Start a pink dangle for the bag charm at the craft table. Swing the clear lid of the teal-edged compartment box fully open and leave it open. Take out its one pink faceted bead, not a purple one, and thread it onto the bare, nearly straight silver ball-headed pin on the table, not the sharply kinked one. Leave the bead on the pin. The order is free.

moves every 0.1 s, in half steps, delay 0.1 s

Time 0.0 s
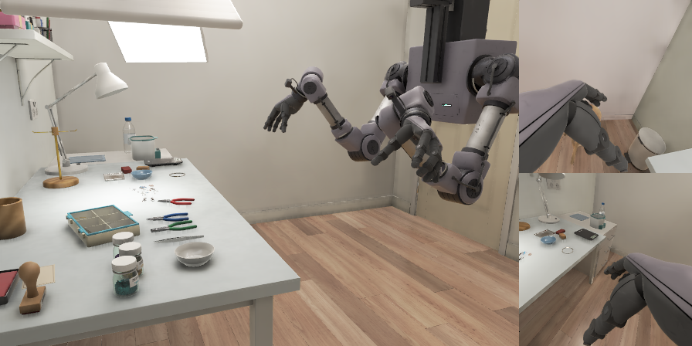C514 R514543606468592479452503588096t515488623i526605624m505606625r484606622l460602603e593560595 L569542439434565463457508590096t515512623i526395624m505394625r484394622l460398603e639572509

hold
R500494500 L500494500
R500482500e500482500 L500482500e500482500
R500466500e502466501 L500466500e502464501
R500454500e500456500 L500454500e498456499
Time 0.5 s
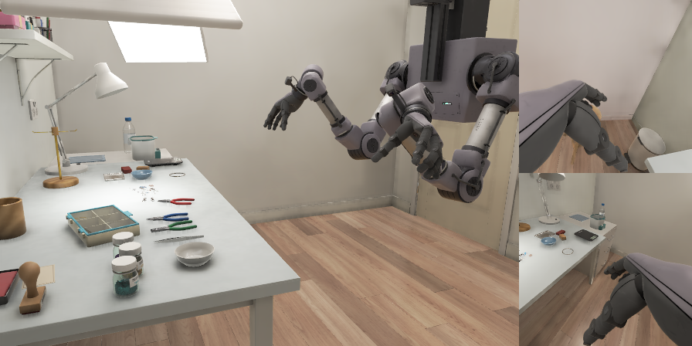C514 R514539606468592479452503588096t515488623i526605624m505606625r484606622l460602603e593556595 L569538439434565463457508590096t515512623i526395624m505394625r484394622l460398603e638568509

R500450500e496454499 L500450500e494456498
R500456500e496458499 L500454500e496458499
R500458500e497460500 L500458500e498460499
R500462500e500462500 L500464500e500462500
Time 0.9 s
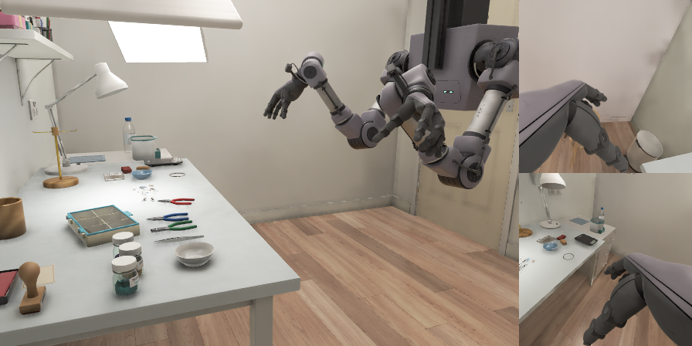C514 R514527606468592479452503588096t515488623i526605624m505606625r484606622l460602603e592546595 L569526439434565463457508590096t515512623i526395624m505394625r484394622l460398603e637559508

R500466500e502464501 L500468500e503464503
R500476500e509470502 L500476500e509466505
hold
hold
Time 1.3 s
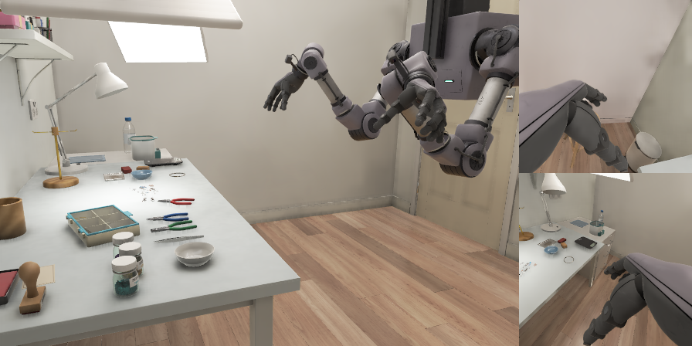C514 R514523606468592479452503588096t515488623i526605624m505606625r484606622l460602603e593540595 L569522439434565463457508590096t515512623i526395624m505394625r484394622l460398603e639552509

hold
hold
hold
R497500495501494498500 L497500503501506496500
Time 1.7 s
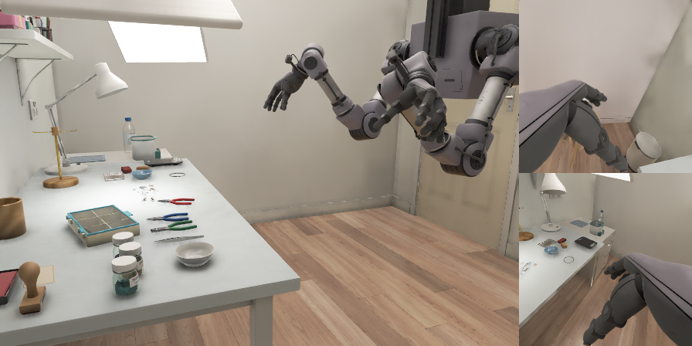C514 R514523606468593479452503588096t515488623i526605624m505606625r484606622l460602603e593540595 L569522440434566463458508590096t515512623i526395624m505394625r484394622l460398603e639553509

R492502488501486498500 L492502506499512492500
R487504481503478497500 L488504511499518486500
R484506476504472495500 L485506514500524479500
R482506469504468495500 L484506515500526476500
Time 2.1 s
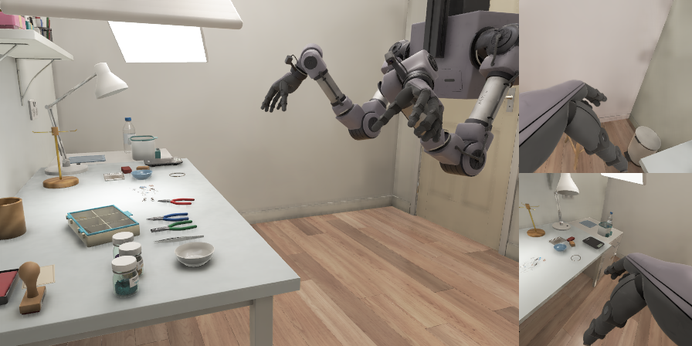C514 R511525601475594476437503578096t515488623i526605624m505606625r484606622l460602603e593540595 L567524442438574472474513595096t515512623i526395624m505394625r484394622l460398603e638552509

R482506466504466495500 L483506517498528477500
R483506467505466497500 L483508517500528479500
R485508468504466498500 L484508518500528479500
R486508467504464498500 L484508518497530479500
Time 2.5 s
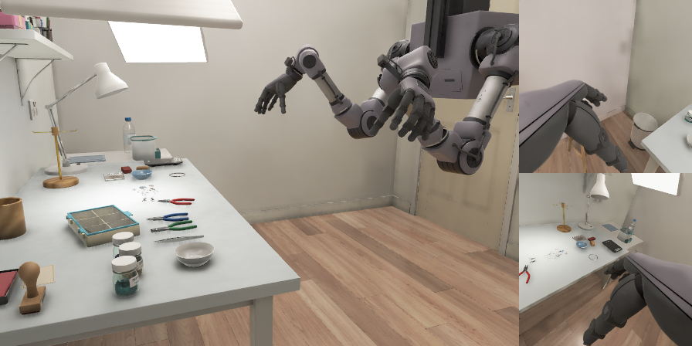C514 R508526595483595475421502561096t515488623i526605624m505606625r484606622l460602603e591539595 L564526446446582483494517598096t515512623i526395624m505394625r484394622l460398603e635551508

R486506467504466498500 L486508519497530479500
R489506467503466500500 L487508521496530480500
R488508465503466500500 L486508519496532483500
R490508465503466500500 L489508519496532483500
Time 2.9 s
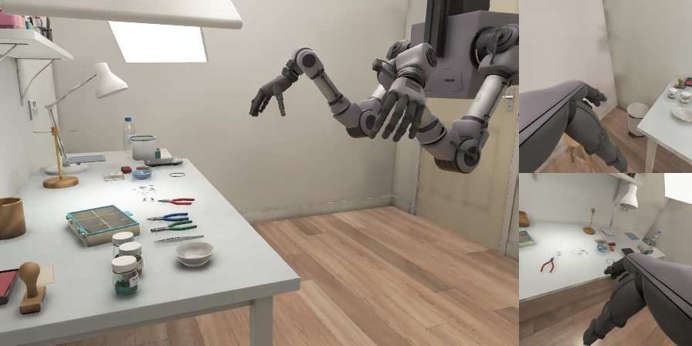C514 R505528586492596474407501536096t515488623i526605624m505606625r484606622l460602603e590538595 L561528452457590493523519596096t515512623i526395624m505394625r484394622l460398603e634550508

R492506464502466501500 L489508519494530482500
R492506464502466504500 L487508521493530483500
R492508464502466504500 L489508522495532485500
R495510464500466503500 L490508521493532486500
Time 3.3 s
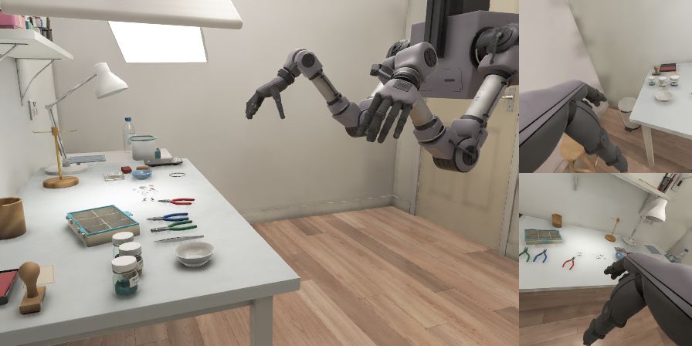C514 R504529579496597475401499513096t515488623i526605624m505606625r484606622l460602603e590537595 L559530456466594497544519588096t515512623i526395624m505394625r484394622l460398603e633549508

R495508464499466504500 L490510521493532486500
R496508465500466506500 L490510521493532486500
R497508463500466506500 L490508521492532488500
R497508461499466507500 L491510519491532489500
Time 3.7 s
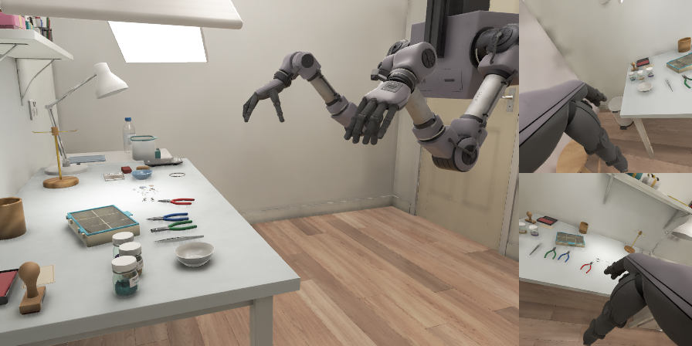C514 R503531570499597474401495484096t515488623i526605624m505606625r484606622l460602603e589537595 L557532461476597498568518571096t515512623i526395624m505394625r484394622l460398603e632549508

R497508461498466509500 L492510522491534489500
R499510462496468510500 L492510522491534489500
R500510463496468510500 L490510521491534492500
R501510462496466510500 L490510521490534494500
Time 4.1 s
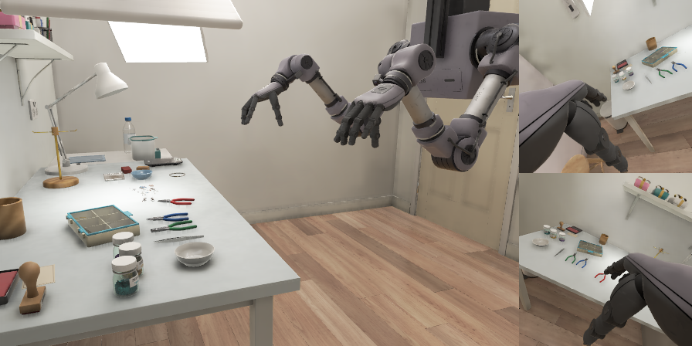C514 R503534561499596473409487459096t515488623i526605624m505606625r484606622l460602603e589537596 L555535465482598496585517549096t515512623i526395624m505394625r484394622l460398603e632549508

R501510462495468512500 L493510520490534494500
R501510462494468513500 L492510522490534494500
R503512460494470513500 L493510520488532495500
R504510461493470515500 L492510522490532496500
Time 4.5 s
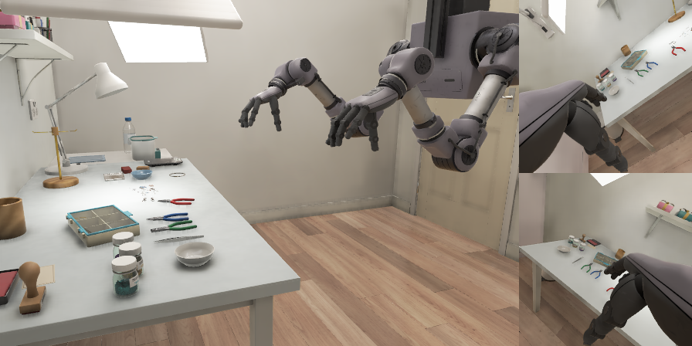C514 R503536554497595469422478442096t515488623i526605624m505606625r484606622l460602603e589538597 L554537469485598492595517528096t515512623i526395624m505394625r484394622l460398603e633549509

R506510460491470516500 L492510522489534498500
R504510461491472516500 L490510521489534498500
R504512461490472518500 L490510521487534500500
R506512460487474518500 L491510519487534500500
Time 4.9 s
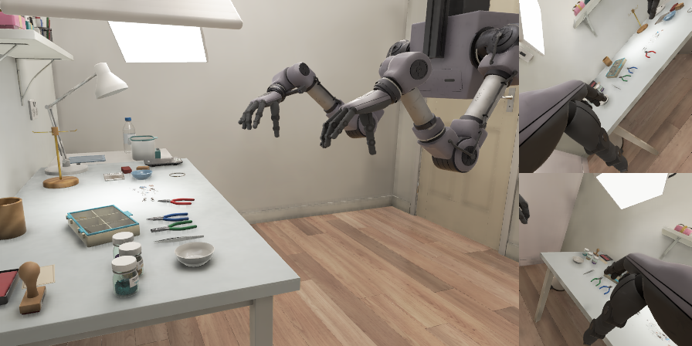C514 R504538543491592461443463427096t515488623i526605624m505606625r484606622l460602603e590539597 L551539474483597485599517497096t515512623i526395624m505394625r484394622l460398603e633550509

R507514461487474518500 L493510520486534501500
R509514463486476519500 L493510520487532502500
R506512463485476521500 L490510523487532502500
R507512464485478521500 L492512522486532504500
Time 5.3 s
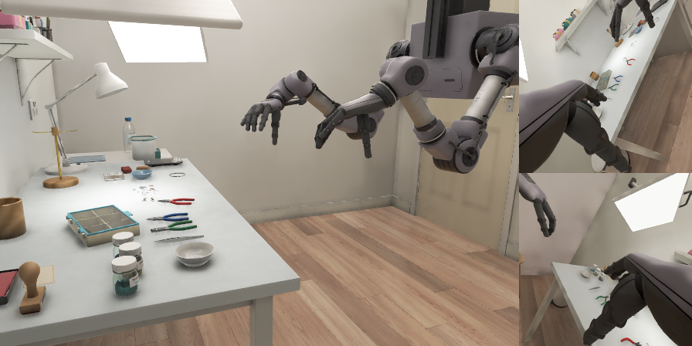C514 R505540534486585449464448423096t515488623i526605624m505606625r484606622l460602603e591540599 L549541479477595480594516471096t515512623i526395624m505394625r484394622l460398603e634550510

R506512466485482521500 L489512522486534507500
R507512474487486515500 L490510521486532507500
R504508483491490511500 L490510521486532507500
R501502493495496506500 L490512523488532508500
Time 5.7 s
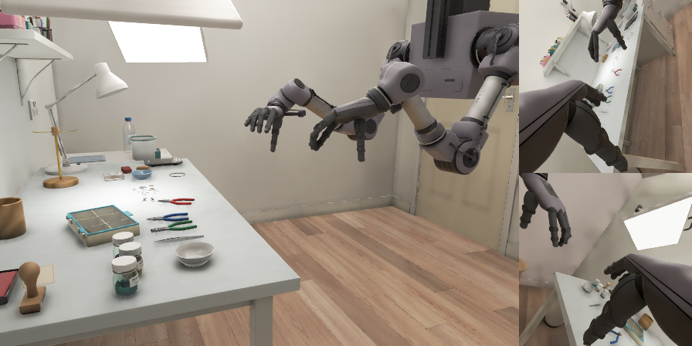C514 R506542529482579442476439424096t515488623i526605624m505606625r484606622l460602603e591541600 L547543483468592477585516450096t515512623i526395624m505394625r484394622l460398603e635551511

R500502497 L492512522487532509500
L492512522487530509500
L490512523485530511500
L489512522487530512500
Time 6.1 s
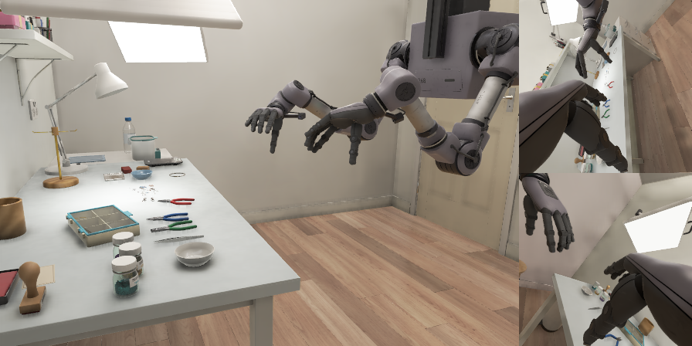C514 R506542529482579441477438425096t515488623i526605624m505606625r484606622l460602603e591542600 L545546488456587476569516429096t515512623i526395624m505394625r484394622l460398603e637553513

L490512521487530512500
L490512523485530514500
L491512526486530517500
L491512526486530517500
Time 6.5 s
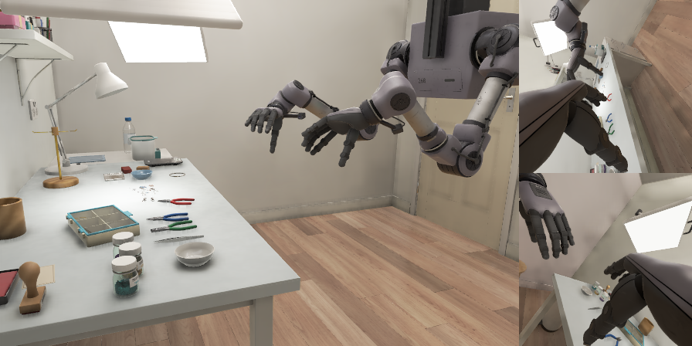C514 R506542529482579441477438425096t515488623i526605624m505606625r484606622l460602603e591542600 L542548494442578479549513414096t515512623i526395624m505394625r484394622l460398603e639554514

L492512525486528517500
L490512523487526518500
L492512522488526516500
L494510519491522513500
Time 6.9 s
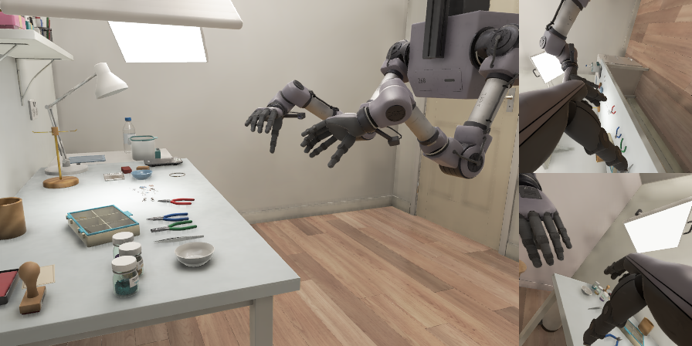C514 R506542529482579441477438425096t515488623i526605624m505606625r484606622l460602603e591542600 L539550500427567486527508404096t515512623i526395624m505394625r484394622l460398603e641555514

L495506512494514510500
L498502506
L499500502499502502500
L500500500
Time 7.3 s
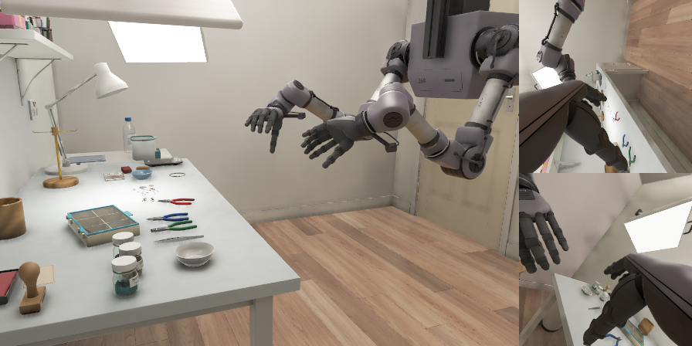C514 R506542529482579441477438425096t515488623i526605624m505606625r484606622l460602603e591542600 L539551501424564488522507403096t515512623i526395624m505394625r484394622l460398603e642555515

hold
hold
Lm500507500r500502500
Lm500533494r502520501l502508504
Lm500555473r504551487l508536505
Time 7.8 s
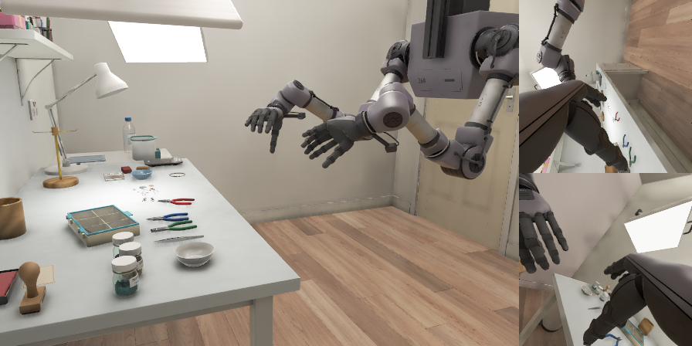C514 R506542529482579441477438425096t515488623i526605624m505606625r484606622l460602603e591542600 L539551501424564488522507403096t515512623i526395624m505407625r485400622l461400604e642555515

Li500501500m500549457r505561457l512560485
Lm500526462r502539448l510551457
Lr500512463l504524456
Lm500502493r500502488l500504475
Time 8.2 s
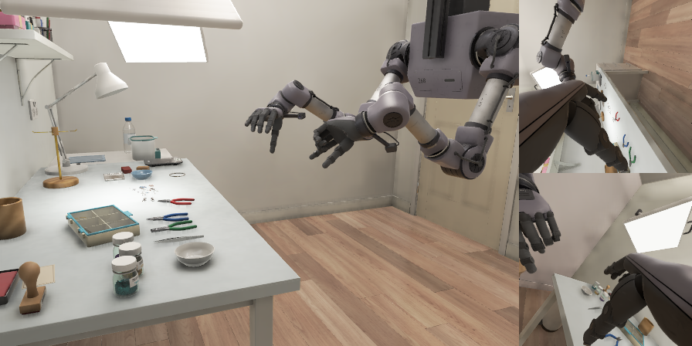C514 R506542529482579441477438425096t515488623i526605624m505606625r484606622l460602603e591542600 L539551501424564488522507403071t515512623i526396625m505456580r489460571l473463569e642555515

Lm500500495r500500495l500499491
Lm500500496l500499496
hold
B502499500
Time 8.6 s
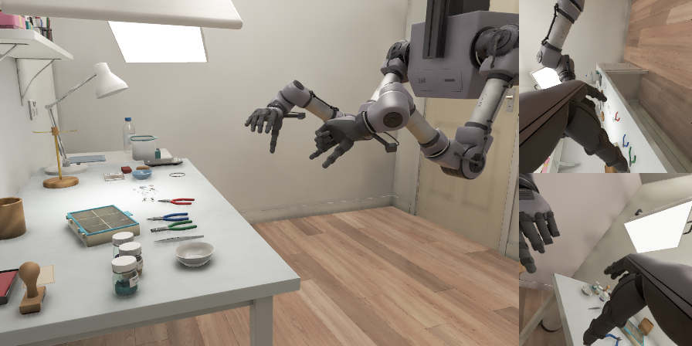C514 R506542529482579441477438425096t515488623i526605624m505606625r484606622l460602603e591542600 L539551501424564488522507403071t515512623i526396624m505457575r489460566l473462560e642555515

B504498501
B505498501
B505497501
B506497501
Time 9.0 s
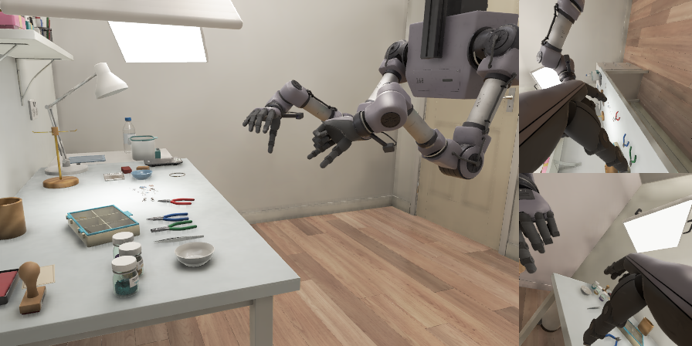C514 R504542529482579441477438425096t515488623i526605624m505606625r484606622l460602603e589542600 L536551501424564487522507403071t515512623i526396624m505457575r489460566l473462560e640555515

B507496502
B508496502
B509496502
B509496501
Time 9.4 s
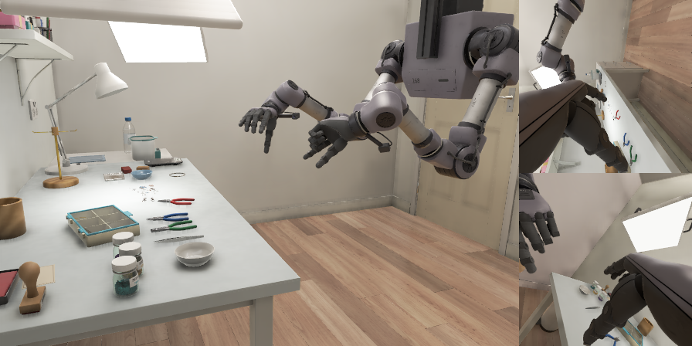C514 R500542528482579441478438425096t515488623i526605624m505606625r484606622l460602603e585542600 L533551500424564487523507403071t515512623i526396624m505457575r489460566l473462560e636555515

L500500500 B509495502
B509495502
B509495502
B509496502
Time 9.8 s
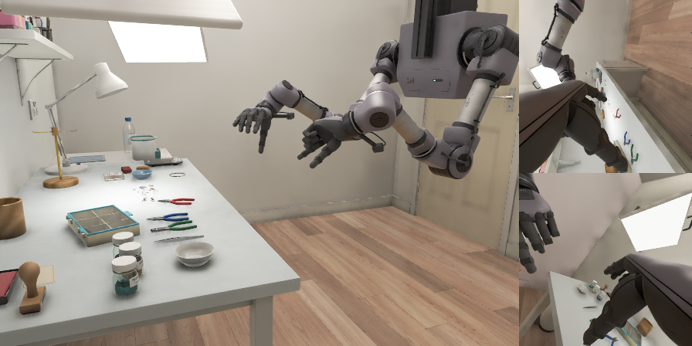C514 R496542528483579441478438424096t515488623i526605624m505606625r484606622l460602603e581542600 L529551500424564487523507403071t515512623i526396624m505457575r489460566l473462560e632555516

B508496502
B507496501
B506497501
B505498501
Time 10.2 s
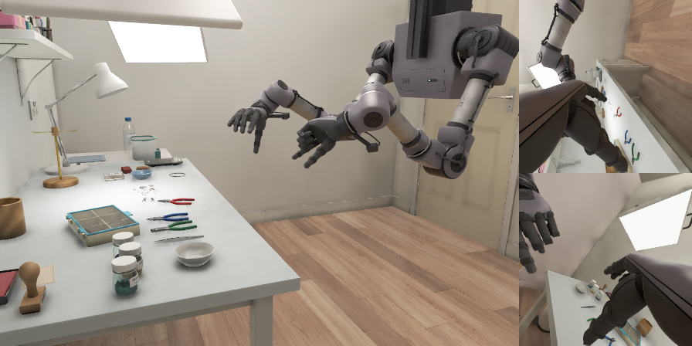C514 R493542528483579441478438424096t515488623i526605624m505606625r484606622l460602603e577542600 L526551500424564486524507403071t515512623i526396624m505457575r489460566l473462560e629555516

B504498501
B503498500
hold
hold
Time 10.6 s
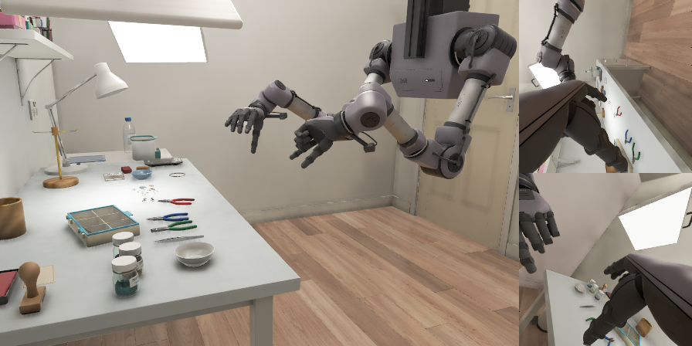C514 R491542528483579441479438424096t515488623i526605624m505606625r484606622l460602603e576542600 L525551500424564486524507403071t515512623i526396624m505457575r489460566l473462560e628555516

hold
hold
hold
hold
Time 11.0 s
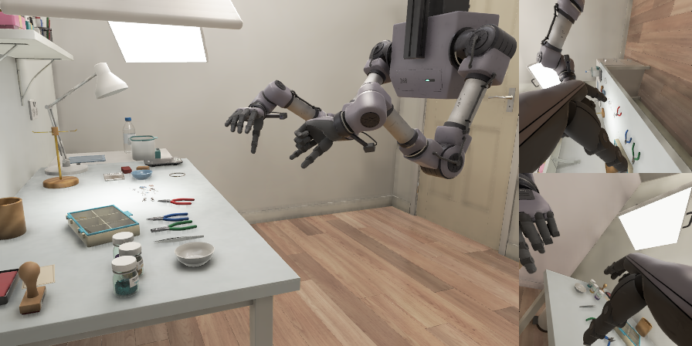C514 R492542528483579441479438424096t515488623i526605624m505606625r484606622l460602603e576542600 L525551500424564486524507403071t515512623i526396624m505457575r489460566l473462560e628555516

hold
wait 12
B500504500
B500511500
B500520499
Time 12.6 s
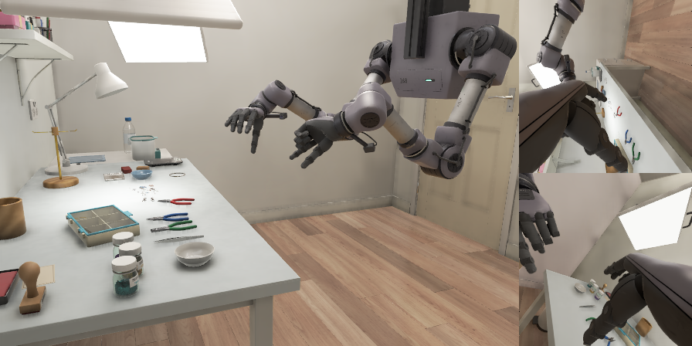C514 R493542525483579441479438424096t515488623i526605624m505606625r484606622l460602603e576542598 L526551498424564486524507403071t515512623i526396624m505457575r489460566l473462560e628555514

B500529499
B501537499
B501545499
B500552499
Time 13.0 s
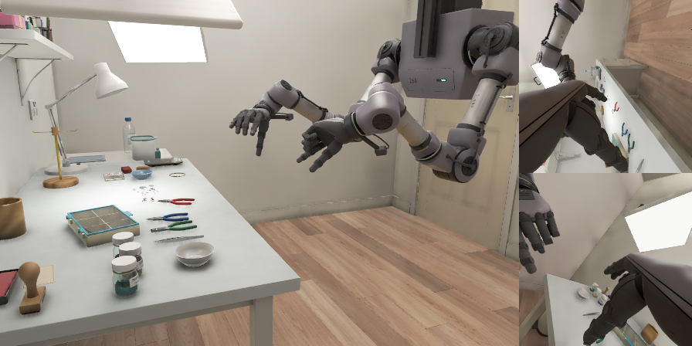C514 R497542512483579441478438424096t515488623i526605624m505606625r484606622l460602603e582542584 L530551485424564486523507403071t515512623i526396624m505457575r489460566l473462560e633555500

B500557498
B501561498
B501565498
B501568498
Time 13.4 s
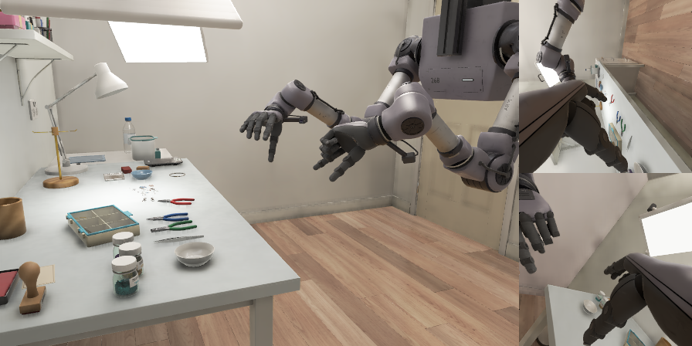C514 R506542488483579441478438425096t515488623i526605624m505606625r484606622l460602603e591542560 L539551460424564487523507403071t515512623i526396624m505457575r489460566l473462560e642555475

B501568498
B500569498
B500569498
B501567498
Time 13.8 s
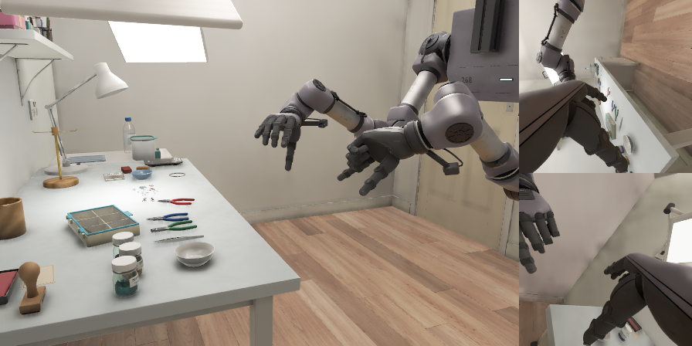C514 R517542460482579441477438425096t515488623i526605624m505606625r484606622l460602603e602542532 L550551432424564487522507403071t515512623i526396624m505457575r489460566l473462560e653555447

B501564499
B501559499
B500554498
B500549498
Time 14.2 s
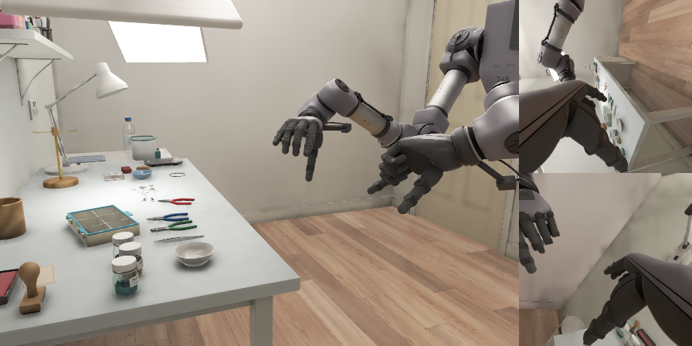C514 R525542436482579441477438425096t515488623i526605624m505606625r484606622l460602603e611542507 L558551408424564488522507403071t515512623i526396624m505457575r489460566l473462560e661555422

B500542499
B501535499
B501526499
B500518500
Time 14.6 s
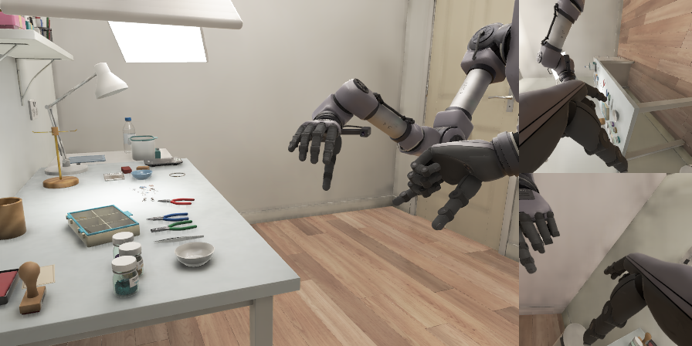C514 R531542420482579441477438425096t515488623i526605624m505606625r484606622l460602603e616542492 L563551392424564488521507403071t515512623i526396624m505457575r489460566l473462560e666555407

B500510500
B502503500
B508500500
B518499500
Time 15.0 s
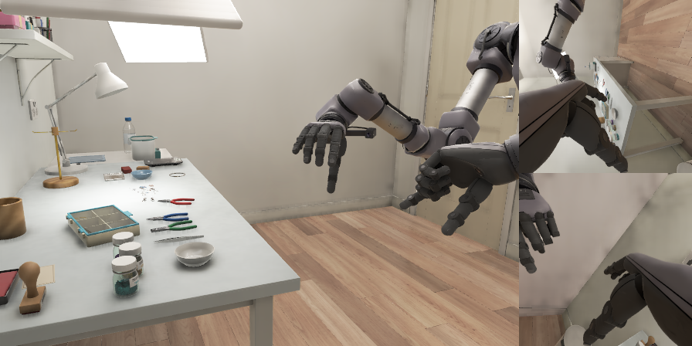C514 R530543419482579441477438425096t515488623i526605624m505606625r484606622l460602603e616542489 L562551391424564488521507403071t515512623i526396624m505457575r489460566l473462560e666555404

B528500500
B537500500
B544500500
B552500500
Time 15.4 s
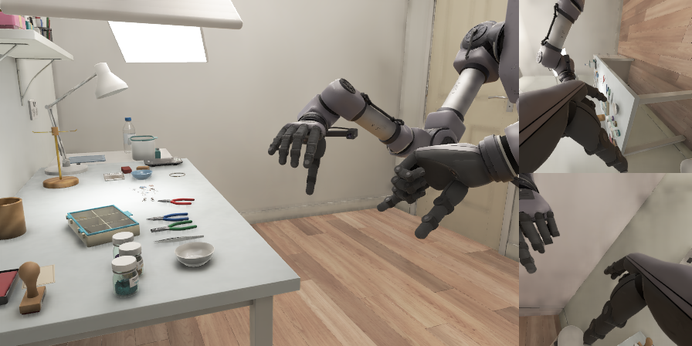C514 R516543414482579441477438425096t515488623i526605624m505606625r484606622l460602603e601542484 L549551386424564488521507403071t515512623i526396624m505457575r489460566l473462560e651555399

B556501500
B560501500
B564500500
B567500500
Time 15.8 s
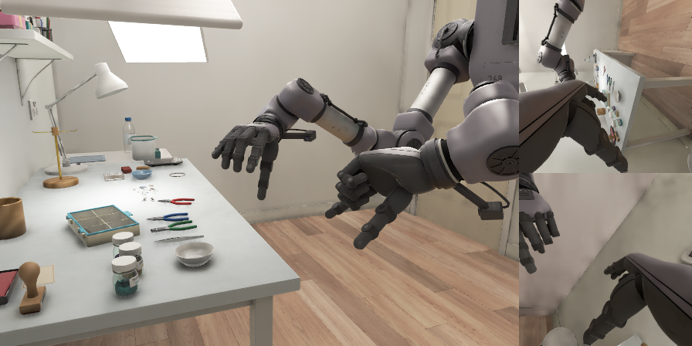C514 R491543404482579441477438425096t515488623i526605624m505606625r484606622l460602603e577542475 L524551376424564488521507403071t515512623i526396624m505457575r489460566l473462560e627555390

B568500500
B568500500
B566500500
B563500500
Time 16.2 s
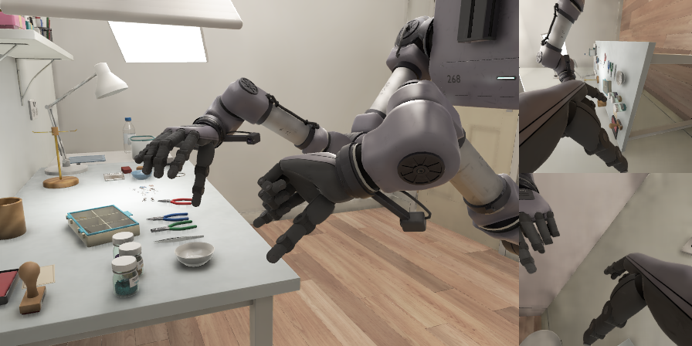C514 R463542394482579441477438425096t515488623i526605624m505606625r484606622l460602603e549542465 L495551366424564488521507403071t515512623i526396624m505457575r489460566l473462560e599555380

B559500500
B552500500
B545500500
B538500500
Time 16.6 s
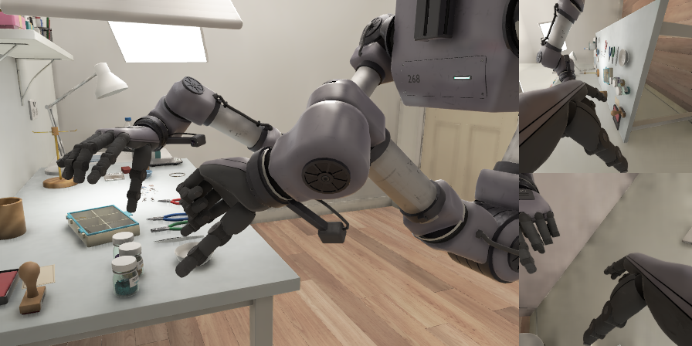C514 R440542386482579441477438425096t515488623i526605624m505606625r484606622l460602603e526541457 L473551358424564488521507403071t515512623i526396624m505457575r489460566l473462560e576555371

B529500499
B521500499
B511500500
B503498501
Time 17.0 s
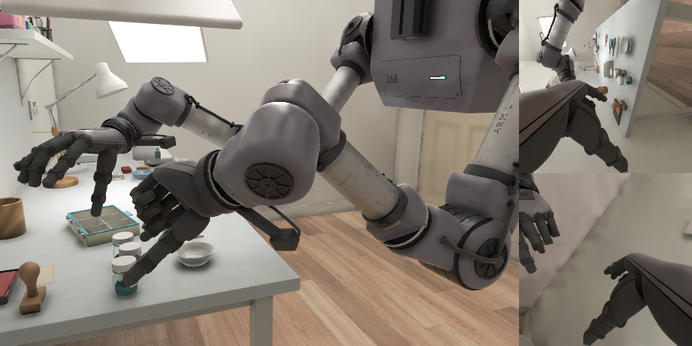C514 R431542383482579441477438425096t515488623i526605624m505606625r484606622l460602603e517541454 L463551355424564488521507403071t515512623i526396624m505457575r489460566l473462560e567555368

B499494501
B498487502
B498480503
B498473504
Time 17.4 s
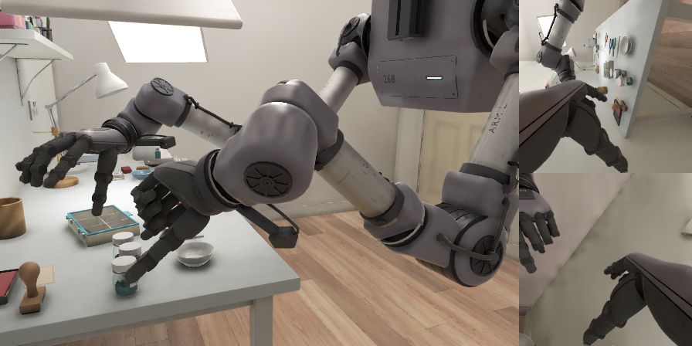C514 R431542387482579441477438425096t515488623i526605624m505606625r484606622l460602603e516542458 L463551359424564488522507403071t515512623i526396624m505457575r489460566l473462560e566555373

B498467505
B497460506
B497454507
B496449508
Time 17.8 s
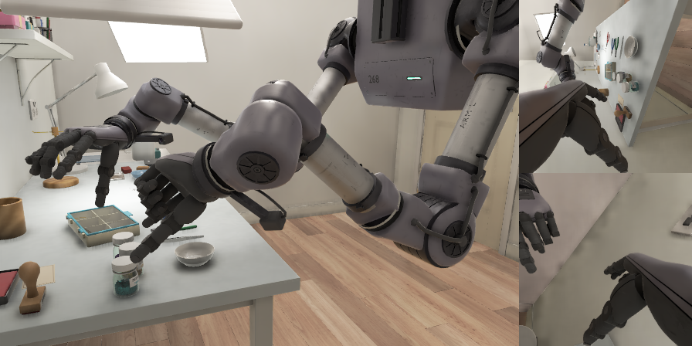C514 R427542400483579441478438424096t515488623i526605624m505606625r484606622l460602603e511541473 L460551373424564486524507403071t515512623i526396624m505457575r489460566l473462560e563555389

B496445509
B495441509
B495437510
B495433510
